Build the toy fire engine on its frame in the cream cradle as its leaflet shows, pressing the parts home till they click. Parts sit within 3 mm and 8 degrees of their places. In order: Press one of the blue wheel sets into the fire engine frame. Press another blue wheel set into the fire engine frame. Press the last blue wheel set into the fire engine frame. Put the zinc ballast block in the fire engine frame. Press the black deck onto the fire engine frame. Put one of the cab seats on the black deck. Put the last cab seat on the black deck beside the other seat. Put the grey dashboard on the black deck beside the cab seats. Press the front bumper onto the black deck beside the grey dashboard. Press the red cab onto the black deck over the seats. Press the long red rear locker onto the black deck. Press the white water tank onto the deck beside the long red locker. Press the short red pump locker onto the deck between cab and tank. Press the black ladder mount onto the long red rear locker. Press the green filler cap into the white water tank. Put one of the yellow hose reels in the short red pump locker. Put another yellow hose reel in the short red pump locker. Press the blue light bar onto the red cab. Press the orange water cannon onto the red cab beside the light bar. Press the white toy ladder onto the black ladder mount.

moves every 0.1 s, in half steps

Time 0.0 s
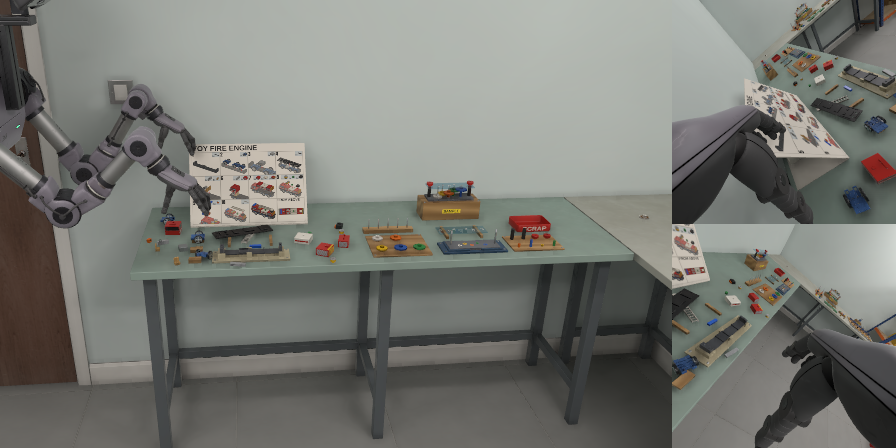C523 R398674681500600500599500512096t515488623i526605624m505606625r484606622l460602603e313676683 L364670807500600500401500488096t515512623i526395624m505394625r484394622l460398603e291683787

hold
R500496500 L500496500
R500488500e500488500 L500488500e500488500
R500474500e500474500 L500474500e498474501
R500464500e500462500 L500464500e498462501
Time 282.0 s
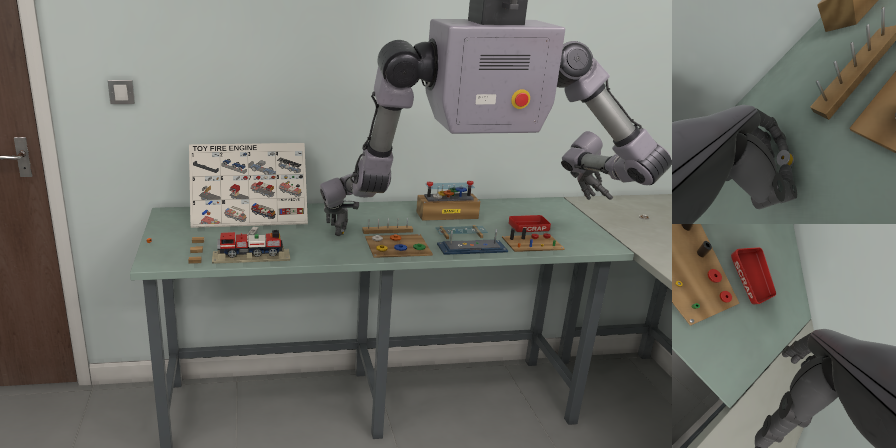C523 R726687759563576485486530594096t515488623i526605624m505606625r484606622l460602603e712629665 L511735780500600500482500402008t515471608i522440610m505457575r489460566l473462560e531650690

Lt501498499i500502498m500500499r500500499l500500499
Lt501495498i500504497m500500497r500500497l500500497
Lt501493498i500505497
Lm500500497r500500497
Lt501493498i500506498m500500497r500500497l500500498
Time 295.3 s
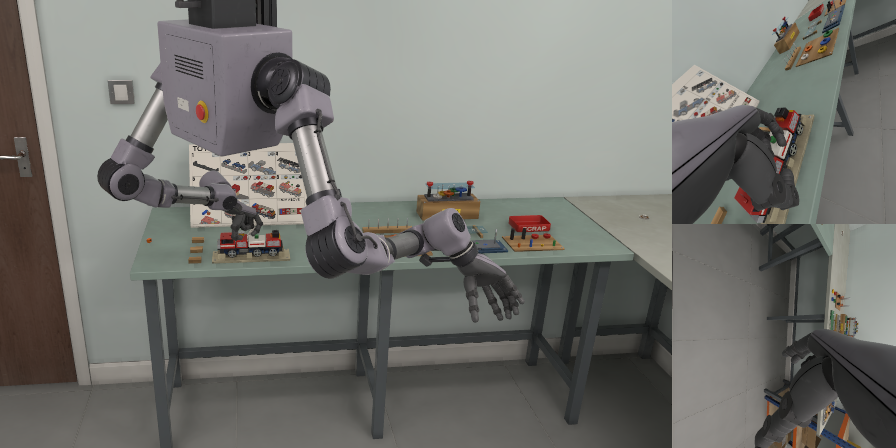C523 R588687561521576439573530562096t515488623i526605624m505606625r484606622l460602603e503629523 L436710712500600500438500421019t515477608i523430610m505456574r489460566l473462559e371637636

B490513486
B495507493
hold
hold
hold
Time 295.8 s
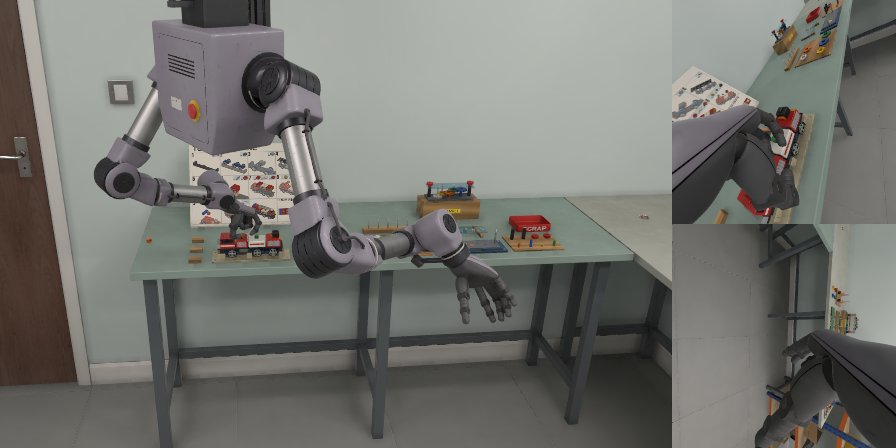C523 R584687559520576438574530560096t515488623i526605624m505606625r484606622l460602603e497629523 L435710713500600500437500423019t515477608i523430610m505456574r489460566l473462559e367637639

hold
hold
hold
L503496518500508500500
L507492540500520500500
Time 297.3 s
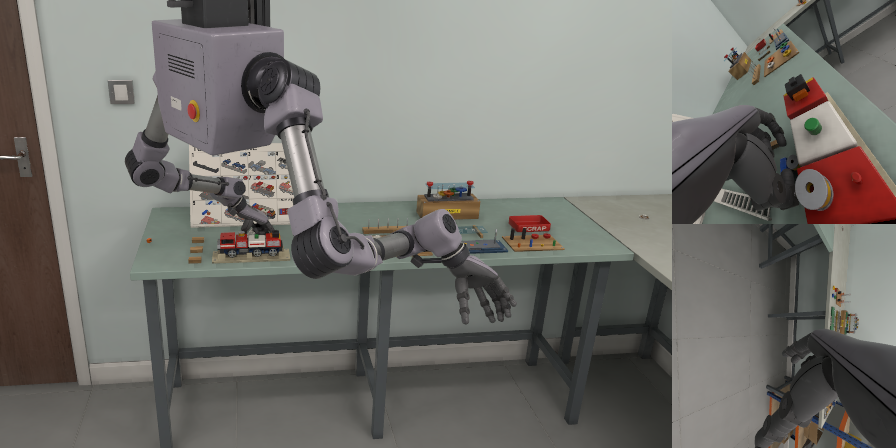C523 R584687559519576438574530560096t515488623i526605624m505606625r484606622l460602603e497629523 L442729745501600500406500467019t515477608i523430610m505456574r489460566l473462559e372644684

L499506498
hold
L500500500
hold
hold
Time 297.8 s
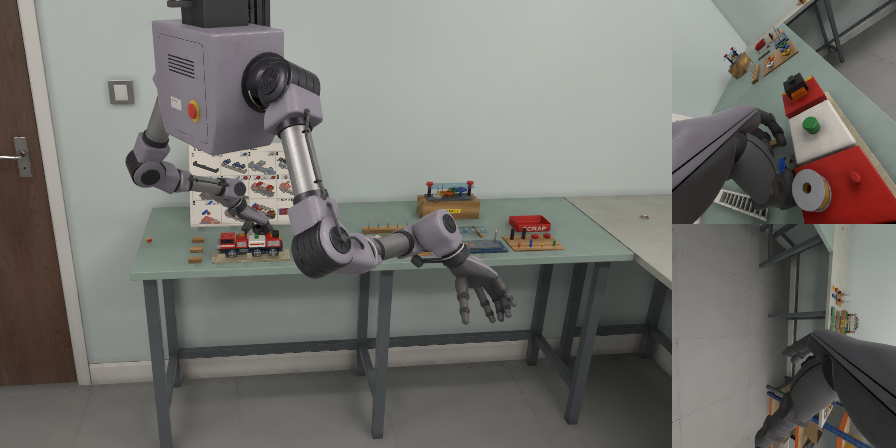C523 R584687559519576438574530560096t515488623i526605624m505606625r484606622l460602603e497629523 L442730745500600500406500467019t515477608i523430610m505456574r489460566l473462559e372644684

hold
L500510500501500502500
L501522498
L503524497
L501522498498500501500
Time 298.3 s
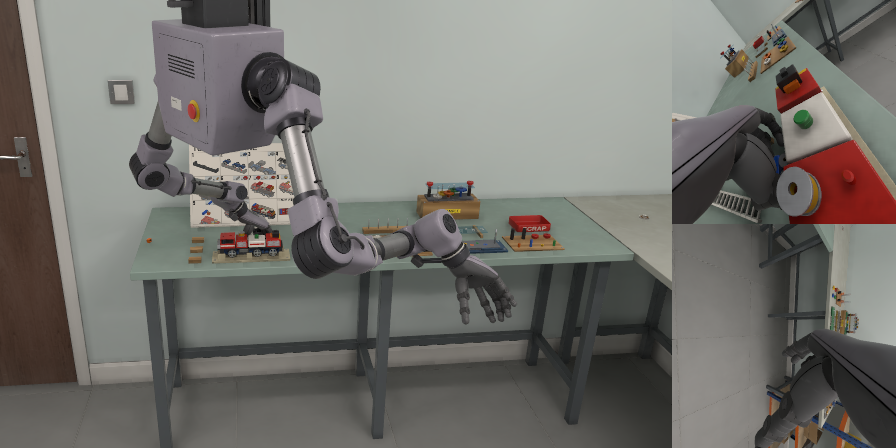C523 R584687559519576438574530560096t515488623i526605624m505606625r484606622l460602603e497629523 L442734745500600500406500467019t515477608i523430610m505456574r489460566l473462559e375646683

hold
hold
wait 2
L500502500
hold
L500500500t500498500i500502500
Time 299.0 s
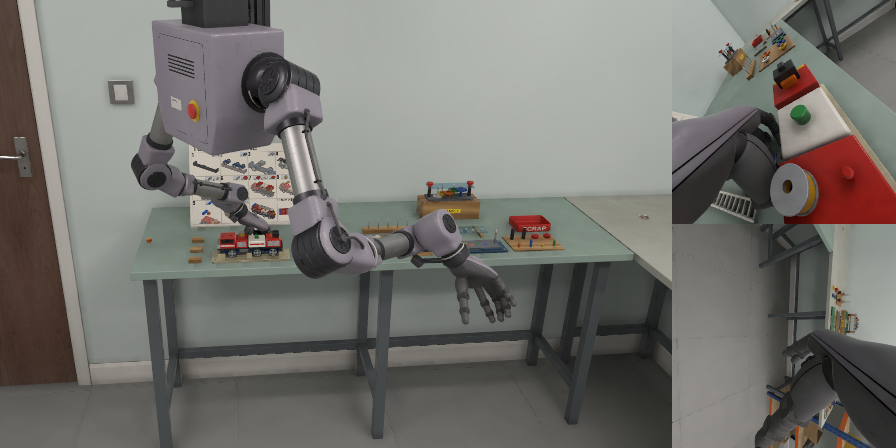C523 R584687559519576438574530560096t515488623i526605624m505606625r484606622l460602603e497629523 L442735745499600500406499467019t515477608i523430610m505456574r489460566l473462559e376646683

Lt500495500i499505500
L501500502
L501500502i499505500
Li499505500
Li499505500
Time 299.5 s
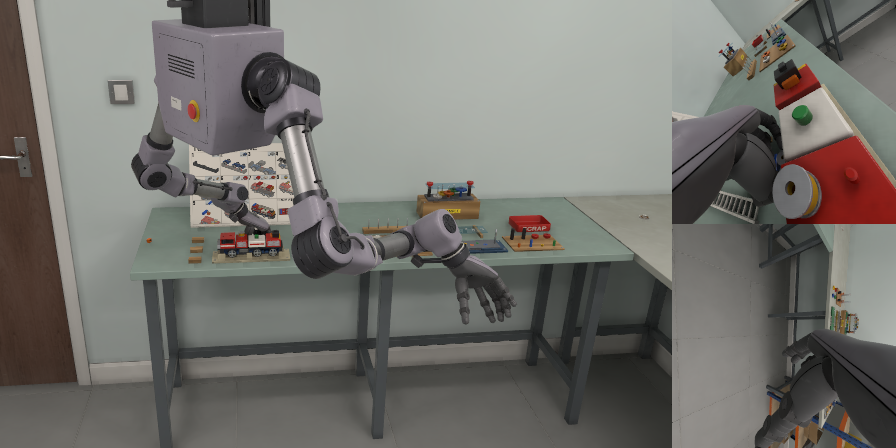C523 R584687559519576438574530560096t515488623i526605624m505606625r484606622l460602603e497629523 L443735745499600500406499467010t515472608i522436610m505456574r489460566l473462559e376646684

Lt500499500i499505500
Lt500497500i499505500
Lt500496500i499505500
Lt500499499i500502498
Lt501497498i500503497m500500498r500500498l500500499
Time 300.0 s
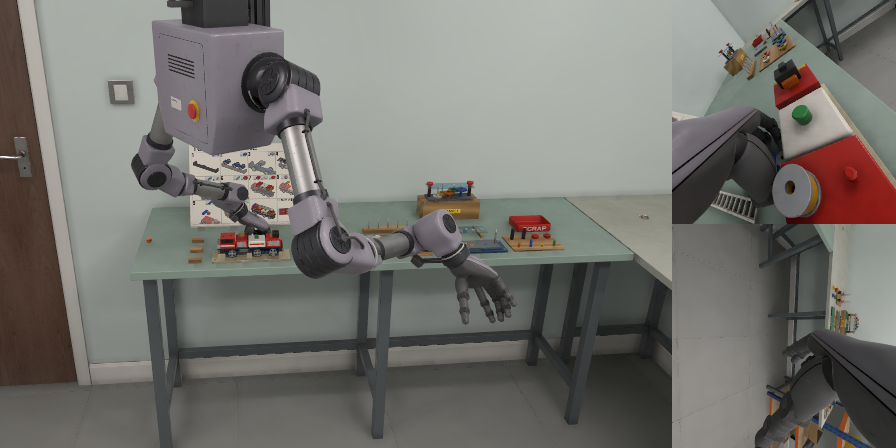C523 R584687559519576438574530560096t515488623i526605624m505606625r484606622l460602603e497629523 L443735745499600500406499467007t515471609i522442610m505456574r489460566l473462559e376646684

Lt501494497i499505496m500500497r500500497l500500497
Lm500500497
Lt501493498i499507497m500500497r500500497
Lm500500497r500500497l500500498
Lm500500497l500500498
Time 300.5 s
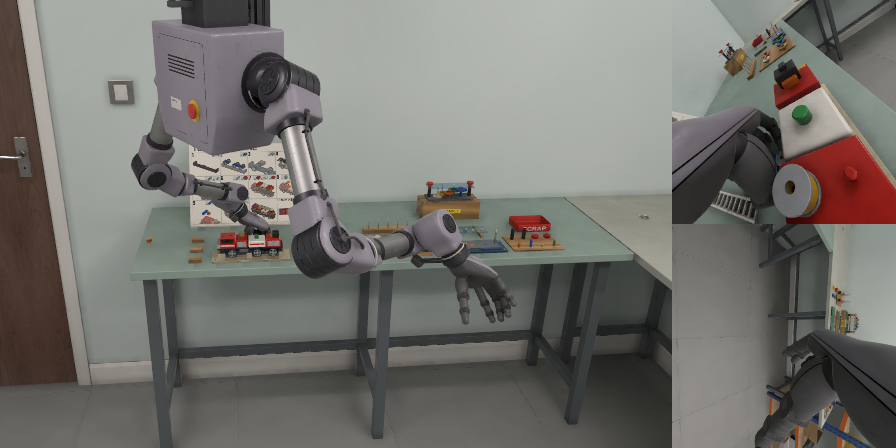C523 R584687559519576438574530560096t515488623i526605624m505606625r484606622l460602603e497629523 L443735745499600500406499467006t515470608i522442609m505456570r489460562l473462556e376646684

Lm500500497r500500497l500500498
Lm500500497l500499498
L500498500
L500492500m500500497r500499497l500499498
L500480500
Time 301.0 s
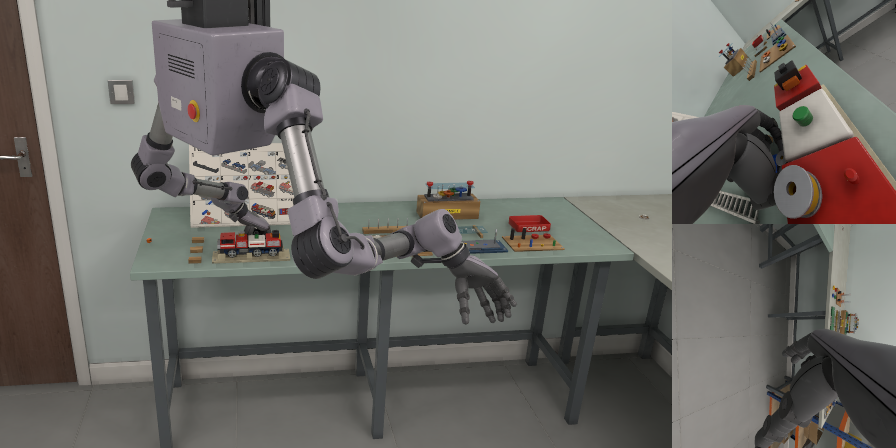C523 R584687559519576438574530560096t515488623i526605624m505606625r484606622l460602603e497629523 L443734745499600500406499467006t515470608i522442609m505456566r489460558l473461553e376646684

L500464500
L498448501m500499498r500499499l500499499
L497426497500494500500
L493410490500486500500
L481416470500466500500
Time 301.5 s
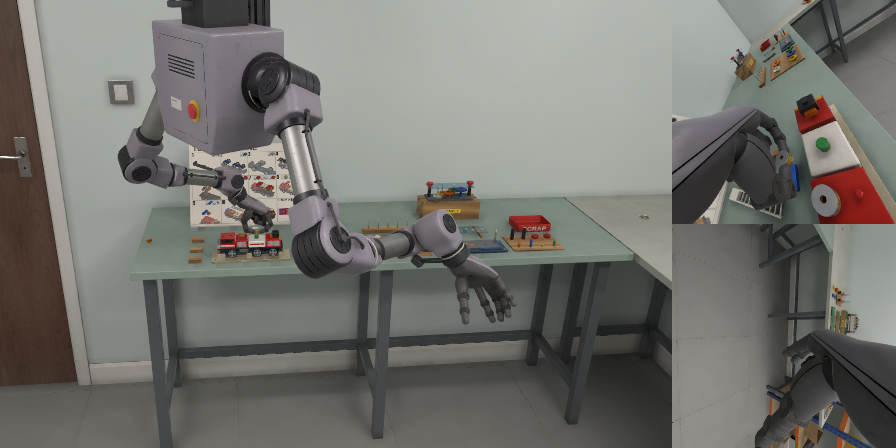C523 R584687559519576438574530560096t515488623i526605624m505606625r484606622l460602603e497629523 L442717744499600500407499462007t515470608i522442610m505455563r488458556l472460551e365640683

L472436454500448500500
L468464440500436500500
L466488441502432499500
L468504447502436499500
L472512452500444500500
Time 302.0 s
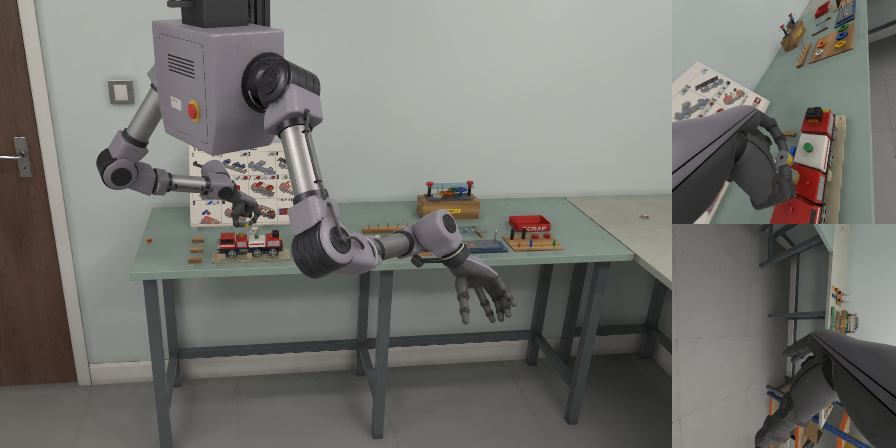C523 R584687559519576438574530560096t515488623i526605624m505606625r484606622l460602603e497629523 L433709730500600500441500419007t515470608i522442610m505455563r488458556l472460551e361638659

L483516470500466500500
L491518484500482500500
L496516495
L498512499500496500500
L498508499
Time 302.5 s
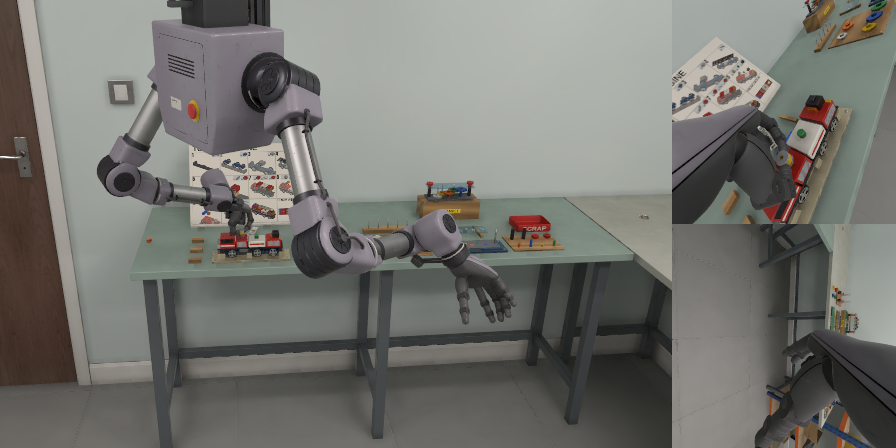C523 R584687559519576438574530560096t515488623i526605624m505606625r484606622l460602603e497629523 L431712726500600499456500410007t515470608i522442610m505455563r488458556l472460551e364639650

L499504498
hold
hold
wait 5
L501500502
L501502504
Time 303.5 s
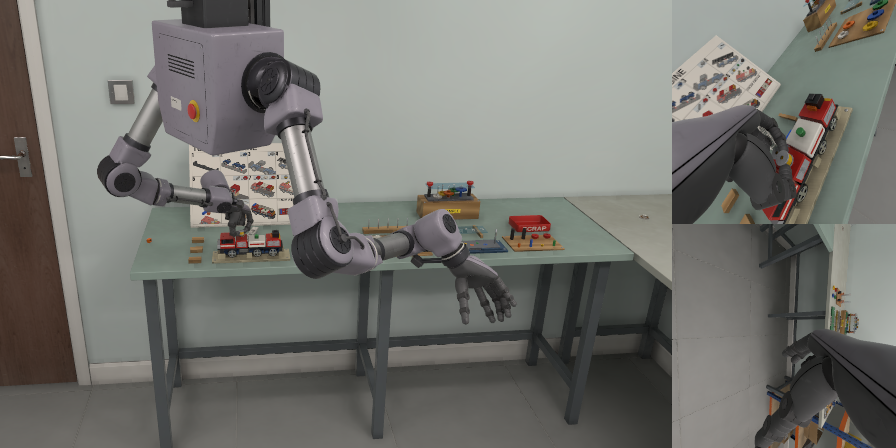C523 R584687559519576438574530560096t515488623i526605624m505606625r484606622l460602603e497629523 L431713726500600499456500410007t515470608i522442610m505455563r488458556l472460551e364639650

L501510504
L502518501500498500500
L500520500
L499516498
hold
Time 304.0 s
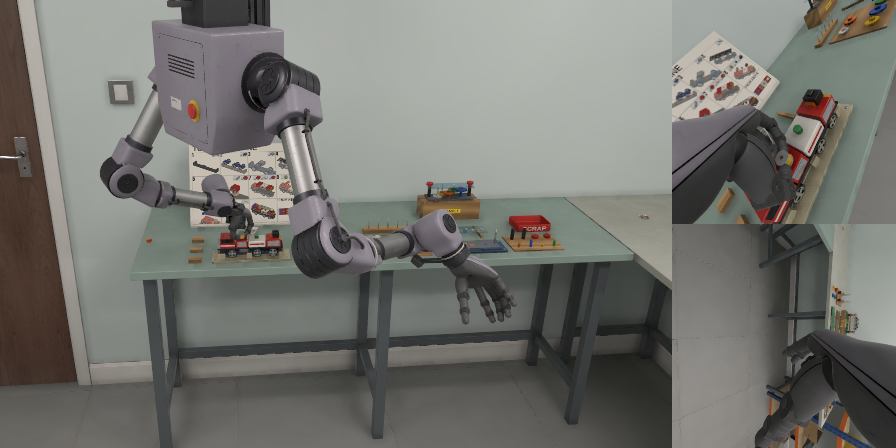C523 R584687559519576438574530560096t515488623i526605624m505606625r484606622l460602603e497629523 L431717726500600499457499410007t515470608i522442610m505455563r488458556l472460551e366640651

L500504500
hold
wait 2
Lt501496499i500503499
L499500498t500501500i500501500
L499500496i500499500
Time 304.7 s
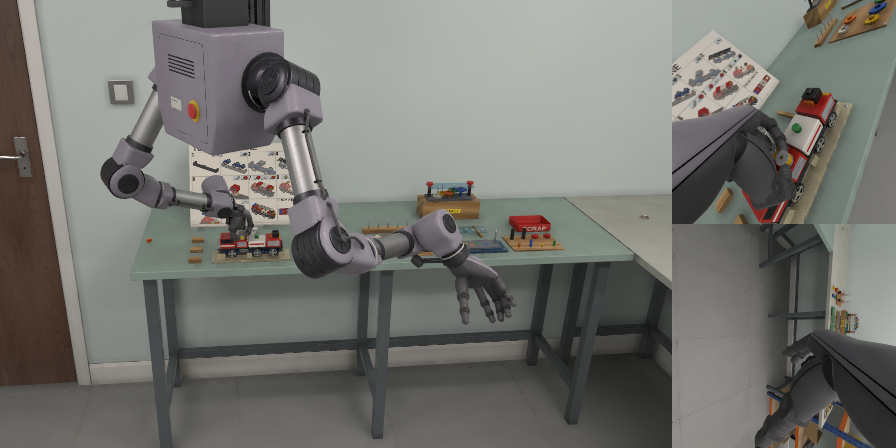C523 R584687559519576438574530560096t515488623i526605624m505606625r484606622l460602603e497629523 L431717726500600499457500410007t515470608i522442610m505455563r488458556l472460551e366640650

L501500496
L501500496t500501500i500499500
L503500497t500502500i500499500
Lt500505500i500494500m500500501
Lt500505500i501490499m500501505r500501505l500501504
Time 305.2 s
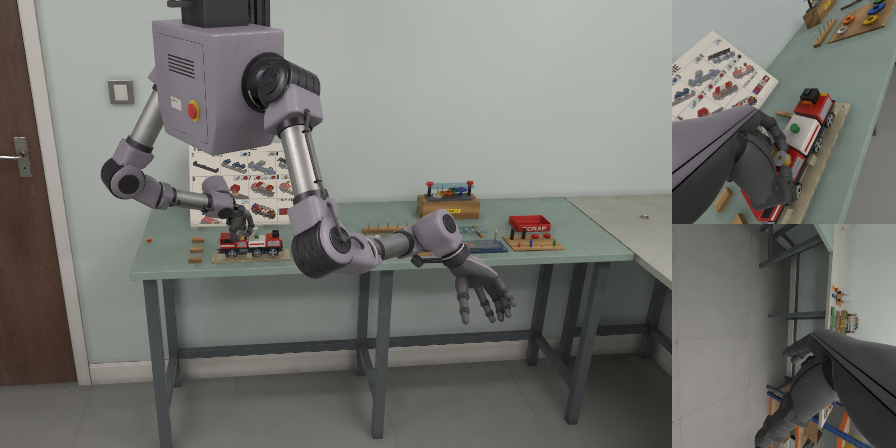C523 R584687559519576438574530560096t515488623i526605624m505606625r484606622l460602603e497629523 L431717725500600499457500410011t515473608i522439610m505455563r488458556l472460551e367641650

Lt501503500i501492499m500502507r500502506l501502505
Lt501500500i500496500m500502508r500502508l501502506
L500498500t501500500m500500506l500501504
L500496500m500499504r500500504l500500503
L500492500m500499503
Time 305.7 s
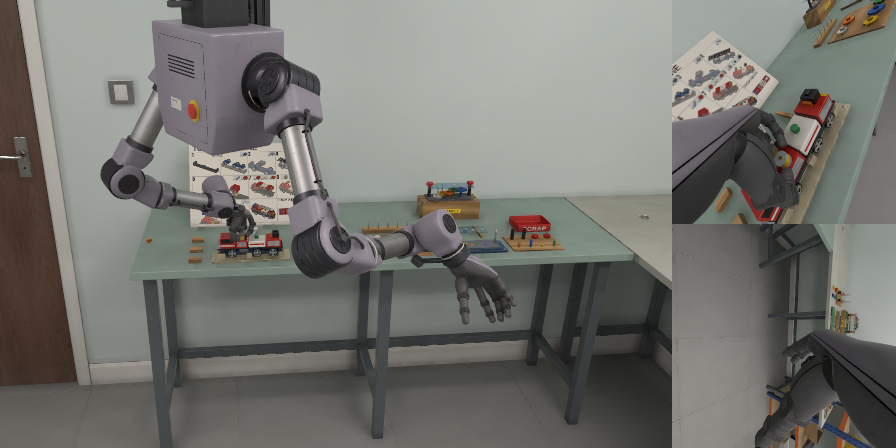C523 R584687559519576438574530560096t515488623i526605624m505606625r484606622l460602603e497629523 L431717725500600499457500410017t516476608i523431610m505457572r489460564l473462558e367640650

L500484500l500500501
L500480500
hold
L500496500
hold
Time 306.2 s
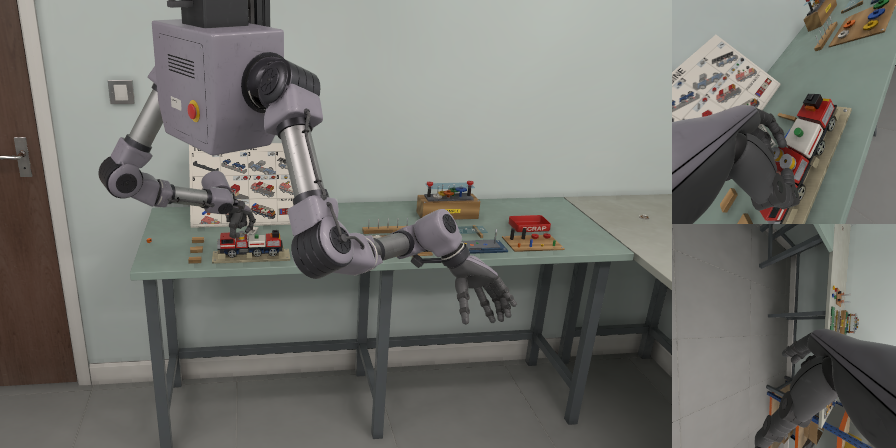C523 R584687559519576438574530560096t515488623i526605624m505606625r484606622l460602603e497629523 L431714725500600499457500410018t516476608i523431610m505456574r489460566l473462559e366640649

hold
L502486506501508502500t499502500i500498500
L506472515503518503500t500505500i501495500
L512474534506538505500t500508501i501492500
L519486551506558505500t500506500
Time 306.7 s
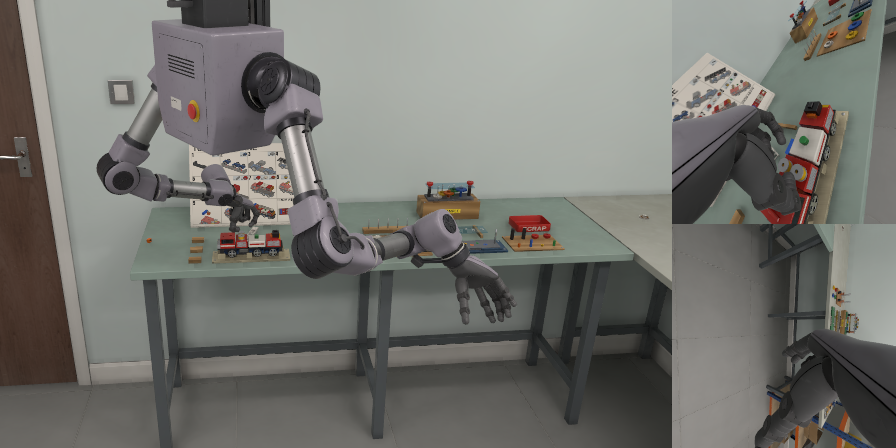C523 R584687559519576438574530560096t515488623i526605624m505606625r484606622l460602603e497629523 L433709730498600502440500420026t516482609i523425610m505456574r489460566l473462559e363639654

L523492564508572506500
L524498568510576505500
L524516568509578504500
L520536563509574504500
L515568546508554500500
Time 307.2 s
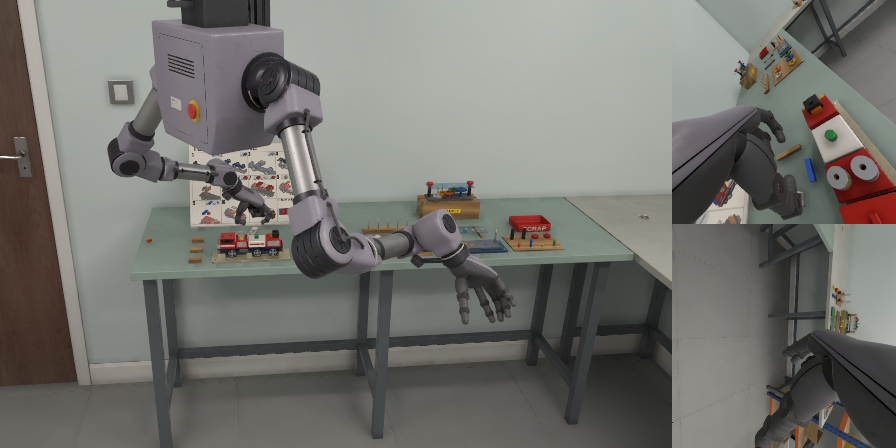C523 R584687560519576438574530560096t515488623i526605624m505606625r484606622l460602603e497629523 L439714748498599513403502475029t515484608i524423610m505456574r489460566l473462559e360637683

L509592524504530499500
L504582507502514499500
L502552501
L500528500
L499514498
